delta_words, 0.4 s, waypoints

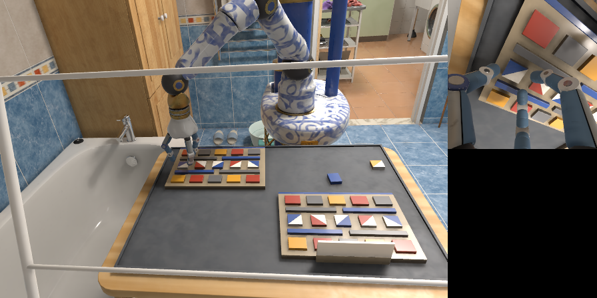R -161 538 848, -1 100 1, 100 1 -9, 44, tips 0 -45 147, 19 11 146, -19 11 147. Base. Camera 593, -4 52 85, 100 8 0

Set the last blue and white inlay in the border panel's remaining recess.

R right 3 up 40 away 15 tipaway 0 open 1t500500500i500500500m499501500 B500500500
